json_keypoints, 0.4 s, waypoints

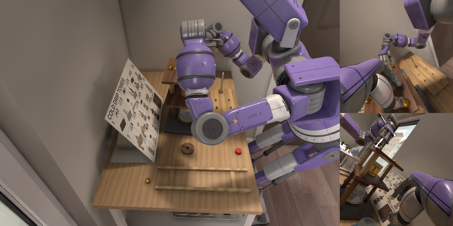R 407 -294 198, 38 47 -80, 50 63 60, 34, tips 15 22 125, 23 71 126, 7 71 125, -10 40 66. L 388 -3 331, 0 1 -100, 12 99 1, 25, tips 15 -26 124, 24 -66 126, 6 -67 126, -10 -40 66. Base. Camera 425 774 827, 8 -73 -68, -100 -6 -5
{"right": {"points": [361.5, -350.1, 293.6, 393.6, -311.1, 181.5, 420.4, -277.3, 214.0], "thumb": [14.9, 22.0, 124.5], "index": [23.4, 71.0, 125.7], "middle": [6.5, 71.2, 125.4], "ring": [-10.0, 40.3, 65.7]}, "left": {"points": [387.3, -3.4, 450.8, 390.4, 20.0, 330.9, 384.8, -25.1, 330.6], "thumb": [15.2, -26.4, 124.2], "index": [23.6, -66.4, 125.8], "middle": [5.9, -67.2, 125.7], "ring": [-9.6, -40.0, 65.7]}, "base": [0.0, 0.0, 0.000]}

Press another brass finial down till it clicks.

{"right": {"points": [361.1, -349.9, 294.0, 393.3, -311.0, 181.8, 420.2, -277.0, 214.5], "thumb": [15.1, 21.9, 124.5], "middle": [6.5, 71.7, 125.3], "ring": [-10.0, 39.9, 65.4]}, "left": {"points": [389.4, 16.5, 447.8, 392.4, 38.5, 327.8, 386.9, -5.8, 327.9], "thumb": [15.3, -27.2, 124.4], "index": [24.1, -67.0, 125.8], "ring": [-9.6, -40.0, 65.8]}, "base": [-0.1, 0.1, 0.000]}
